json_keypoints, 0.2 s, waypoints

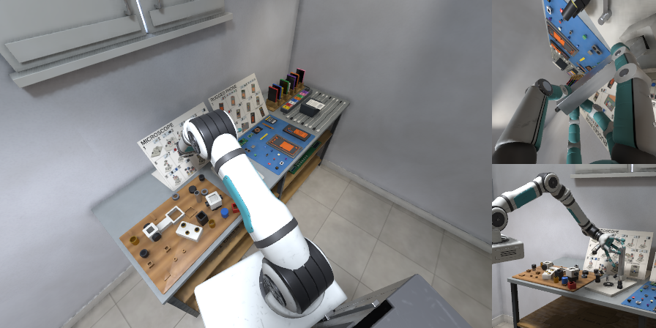R 735 -146 193, 24 -87 -42, 97 20 14, 21, tips 0 -20 145, 89 -29 145, 10 15 144, -10 15 145, -89 -29 145. Base. Camera 13 150 904, 58 -31 -75, -48 -88 0
{"arm": {"points": [706.0, -40.9, 243.5, 714.9, -149.8, 189.8, 754.7, -141.6, 195.5], "thumb": [0.0, -20.1, 144.8], "index": [89.1, -29.0, 145.4], "middle": [9.7, 14.8, 144.4], "ring": [-9.8, 14.7, 144.6], "little": [-88.7, -28.6, 145.2]}, "base": [0.0, 0.0, 0.000]}

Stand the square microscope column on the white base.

{"arm": {"points": [707.1, -37.9, 241.3, 717.1, -147.3, 189.4, 753.6, -139.7, 194.2], "thumb": [0.0, 15.1, 116.5], "index": [89.9, -29.7, 145.0], "middle": [7.9, -15.3, 126.5], "ring": [-10.4, -15.0, 127.6], "little": [-89.4, -28.5, 145.3]}, "base": [-0.2, 0.2, 0.000]}
